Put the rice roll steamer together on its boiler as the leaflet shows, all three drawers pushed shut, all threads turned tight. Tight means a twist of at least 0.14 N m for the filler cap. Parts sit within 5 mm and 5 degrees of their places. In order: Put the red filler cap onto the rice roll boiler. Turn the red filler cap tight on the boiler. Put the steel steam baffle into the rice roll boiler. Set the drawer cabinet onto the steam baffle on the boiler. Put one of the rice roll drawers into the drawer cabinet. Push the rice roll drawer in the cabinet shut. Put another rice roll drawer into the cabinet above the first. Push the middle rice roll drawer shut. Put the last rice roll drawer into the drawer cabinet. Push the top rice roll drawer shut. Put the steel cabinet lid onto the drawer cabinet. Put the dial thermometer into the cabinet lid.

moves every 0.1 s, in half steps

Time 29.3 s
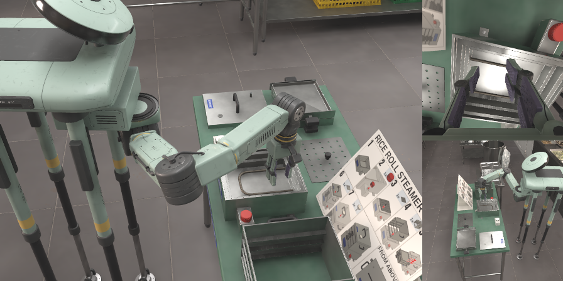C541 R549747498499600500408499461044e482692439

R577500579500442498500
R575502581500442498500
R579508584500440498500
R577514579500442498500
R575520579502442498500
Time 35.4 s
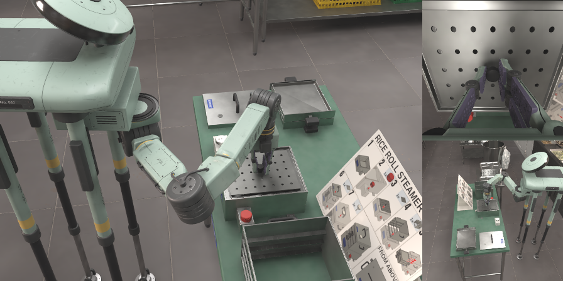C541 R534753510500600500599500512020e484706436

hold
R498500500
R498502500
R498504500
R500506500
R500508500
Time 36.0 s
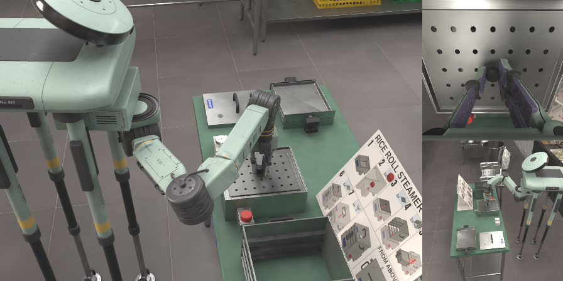C541 R534754510500600500599500512020e484706436

R500508500
R500508500
R500510500
R500510500
R500508500
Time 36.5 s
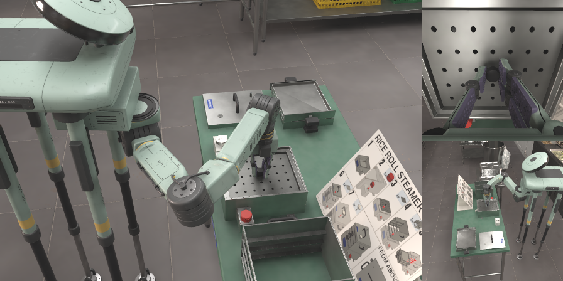C541 R534757510500600500599500512020e484708435

R500508500
R500508500
R500508500
R500508500
R498506500
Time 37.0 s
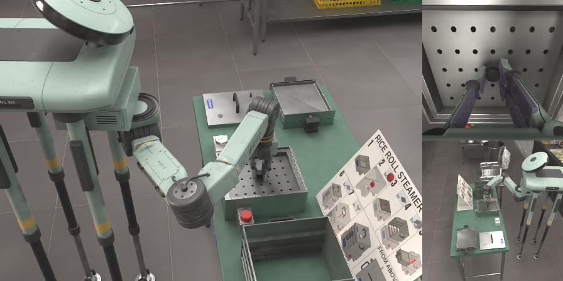C541 R534759510500600500599500512020e484709435

hold
R500498500
hold
hold
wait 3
R500500500500500500512
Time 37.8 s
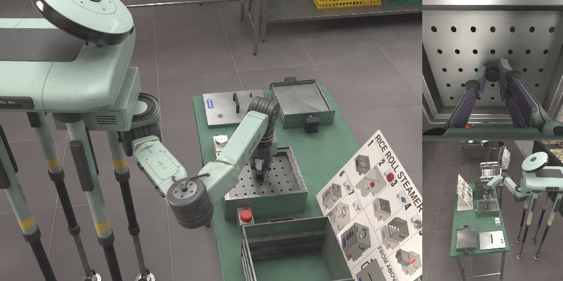C541 R534759510500600500599500512020e484709435

hold
hold
hold
hold
hold
R500486500
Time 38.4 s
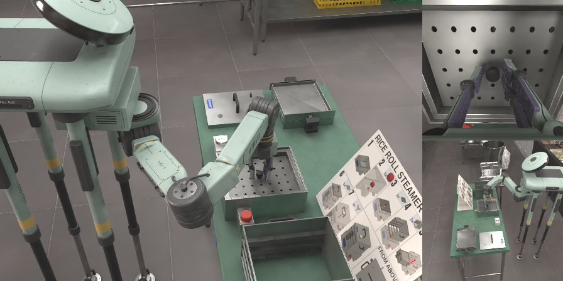C541 R534759510500600500599500512032e484709435

R500470500
R500460498
R503456492
R516462470e484476498
R530470447500500500496e468462494
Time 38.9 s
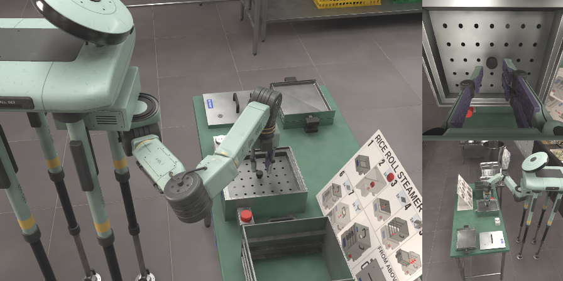C541 R535749507500600500599500512032e483704435

R541474426e465470492
R548474413
R551474407
R551474409e482482498
R551474409e483466504
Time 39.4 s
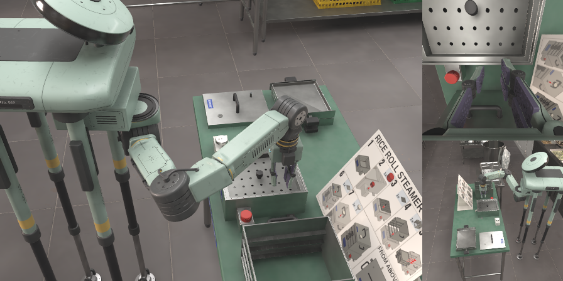C541 R548742484500600501599500512028e475699433

R549474409e493476505
R551476407
R553478409
R551482409
R551486407
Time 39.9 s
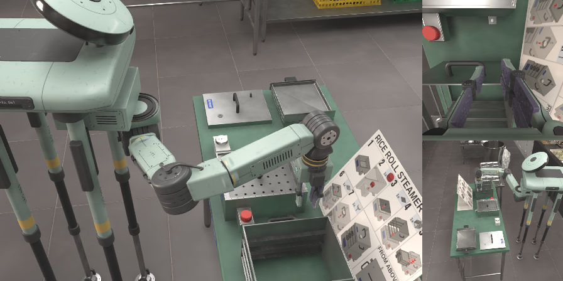C541 R562736458500600501599500512028e477696435

R551488407
R553490407
R550494413
R545498421
R533504443
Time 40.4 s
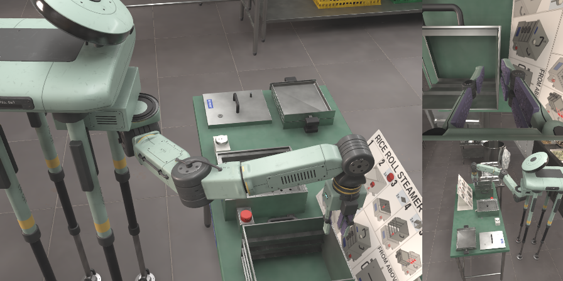C541 R575733433499600501599500512028e489697441

R520508468
R510506487
R504504496
R502502500498498500500
hold
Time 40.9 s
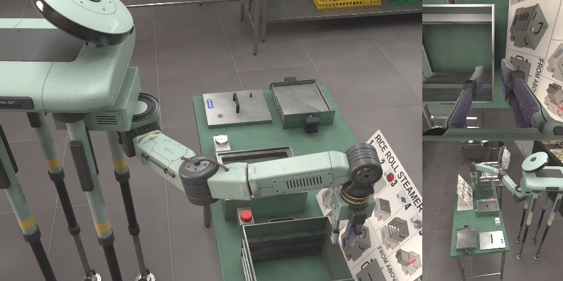C541 R578734429500600500599500513028e492697442

hold
R500514500
R502532500
R502550500
R500556502
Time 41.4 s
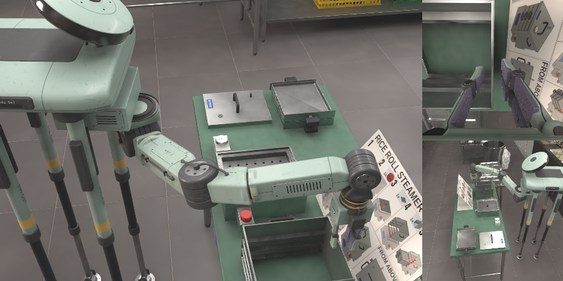C541 R578741429500600500599500513028e491700441

R500556500
R500548500
R500534500
R500518500
R500508500
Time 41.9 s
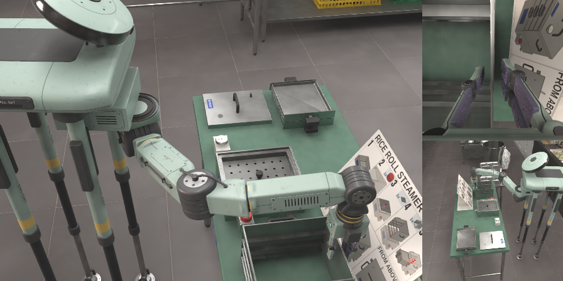C541 R578752429500600500599500513028e489706438

hold
hold
R500500500500500500472
hold
hold
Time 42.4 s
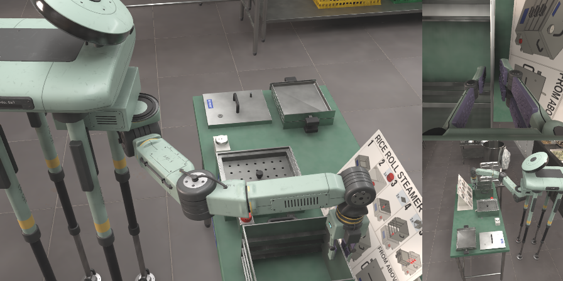C541 R578752429500600500599500513022e489706438

hold
hold
hold
hold
hold
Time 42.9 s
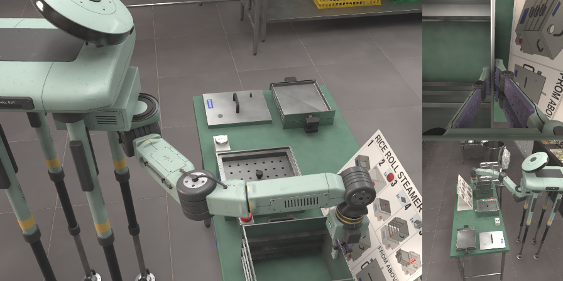C541 R578752429500600500599500513004e489706438

hold
hold
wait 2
R500486500
R500470502
R500446514500496498500
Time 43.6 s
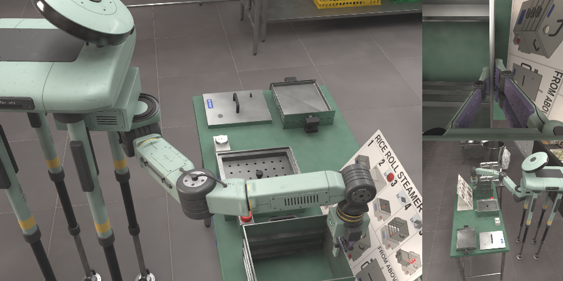C541 R578749430502600500599498513004e489705439

R497426528500494502500
R496412550499490510500
R498414574499484510500
R494426586497484506500
R490434589497488506500
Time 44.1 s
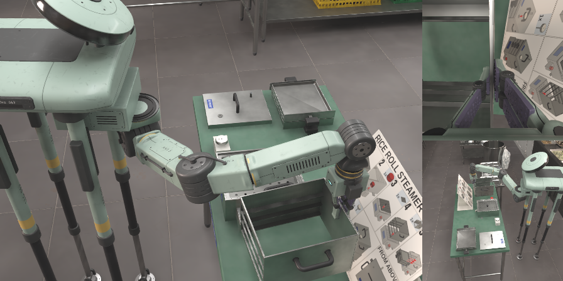C541 R578729447502600500597498524004e490695442

R485444595499492506500
R482458601
R480470604499500506500
R476478604499504508500
R474486606499506508500
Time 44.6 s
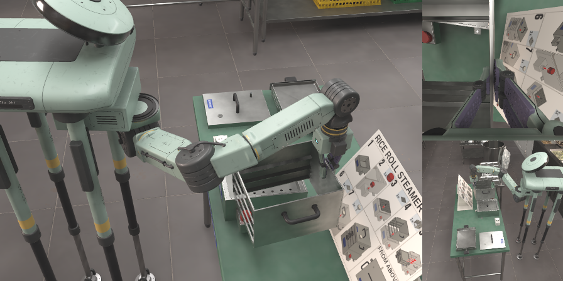C541 R573721475502600501597498523004e491689445

R472490605499508508500
R470492607499508506500
R470492603499506508500
R468492603499506508500
R471492599499508508500
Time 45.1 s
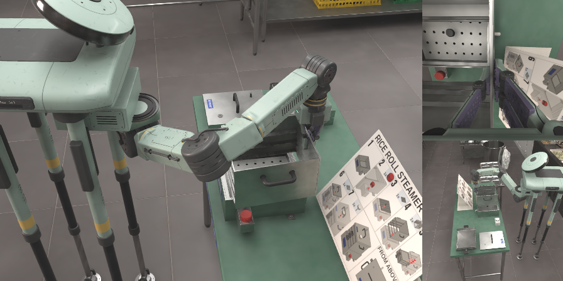C541 R566721501502600500599498516004e494685450

R475498578499506506500
R482504552
R491508523499500508500
R497510508
hold
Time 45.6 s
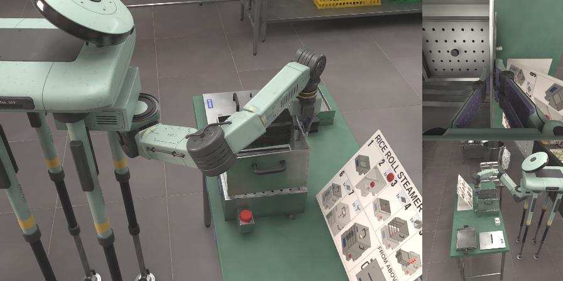C541 R562724513502600500599498512004e497684453

hold
R498494500499500508500
R498494500499500510500
hold
hold
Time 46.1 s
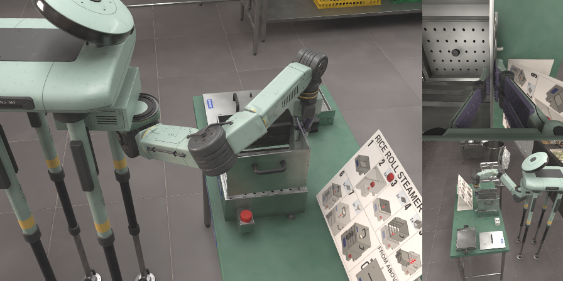C541 R562724513500600500599500512004e498684453

hold
hold
hold
R496494498
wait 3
R498494502
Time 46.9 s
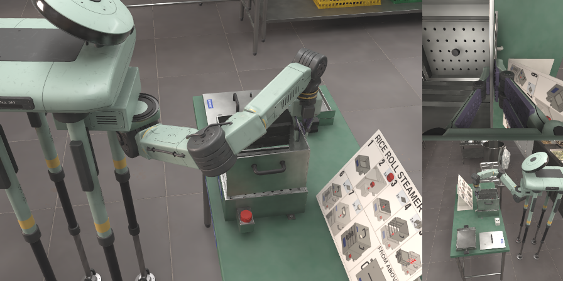C541 R562724513500600500599500512004e497684453

R498498502
R500500502
R500500500
R498500500
R496502500
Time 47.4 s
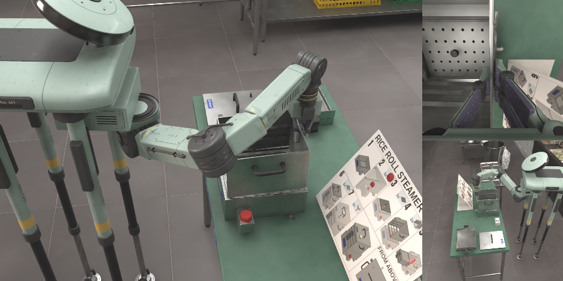C541 R562726513500600500599500512004e498685453

R498502500
R498502500499500508500
R498502500
R498502500
R498502500
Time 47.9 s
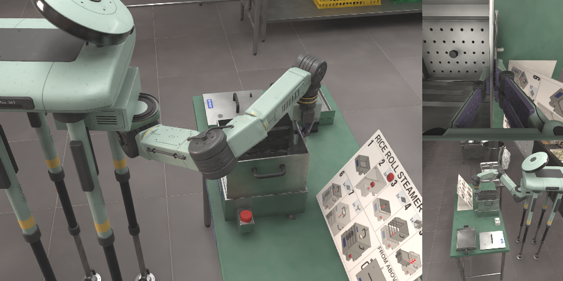C541 R562728513500600500599500512004e498686453

R500502500
R502502500
R504504502
R502502502
hold
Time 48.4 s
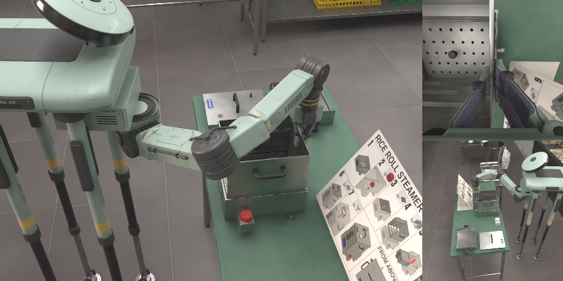C541 R563730513498600500599502513004e500687453

hold
R500492500499500506500
hold
hold
hold
R498500500500500500516
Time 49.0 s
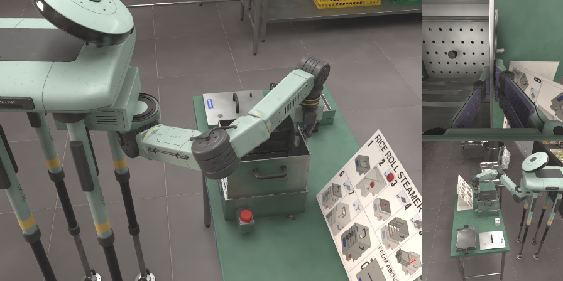C541 R563730514498600500599502513004e500687453

hold
R498500500
hold
hold
hold
hold
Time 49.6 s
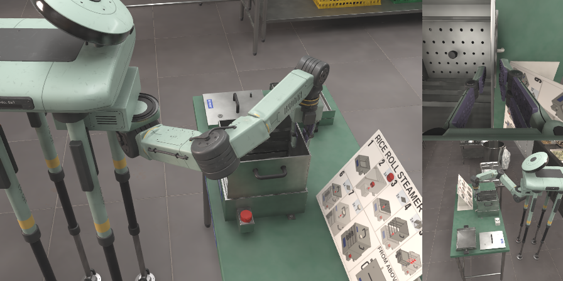C541 R563730514498600500599502513022e500687453

hold
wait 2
R502500500500500496500
R502500500501500494500
hold
hold
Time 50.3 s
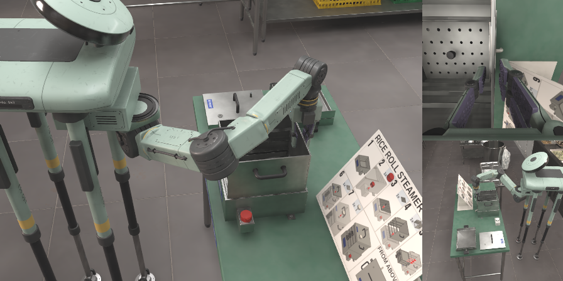C541 R563730514500600500599500513022e499687453

R500490500
R500476500
R500456500
R500440500
R500430500
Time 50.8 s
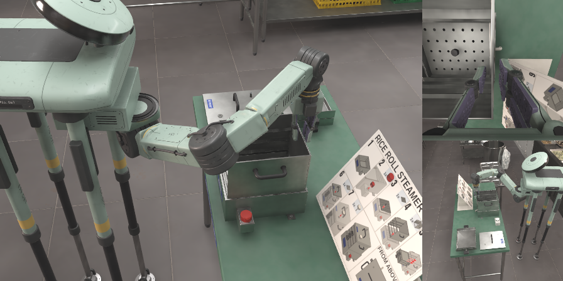C541 R563721514500600500599500512022e498683455

R500432500
R500446502
R500466500
R500484500
hold
